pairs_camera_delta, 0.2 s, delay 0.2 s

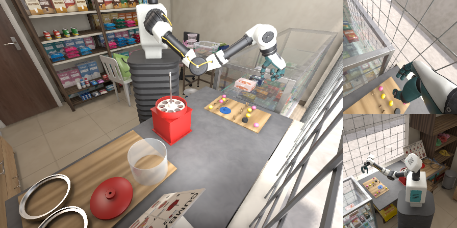R 496 -193 796, -3 66 75, 95 24 -18, 33, tips 15 23 124, 24 71 125, 6 71 125, -10 40 66, -22 39 60. Base. Camera 584, -3 -79 -61

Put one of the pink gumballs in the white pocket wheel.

position x=-8 y=+47 z=+0 rotation rx=-1.5 ry=+5.5 rz=+4.1 grip=+1 thumb thumb_x=+0 thumb_y=+0 thumb_z=+0 index index_x=+0 index_y=+1 index_z=+0 middle middle_x=+0 middle_y=-1 middle_z=+0 ring ring_x=+0 ring_y=+0 ring_z=+0 little little_x=+1 little_y=+0 little_z=+0 | base forward=+0 left=+0 turn_left=+0.0
